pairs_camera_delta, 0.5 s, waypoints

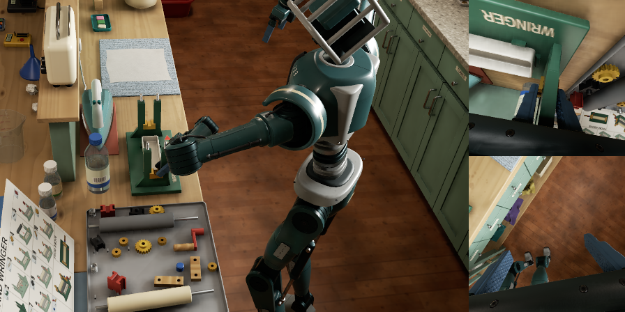R 139 -437 2203, -32 63 71, 50 -52 69, 110. L -234 42 1974, -72 60 35, 19 65 -73, 27. Base. Camera 2286, 9 -75 -65

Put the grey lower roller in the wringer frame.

R: position x=+0 y=+0 z=+0 | L: position x=+1 y=-8 z=-7 rotation rx=+0.0 ry=+0.0 rz=+0.0 grip=+15 | base forward=+0 left=+0 turn_left=+0.0
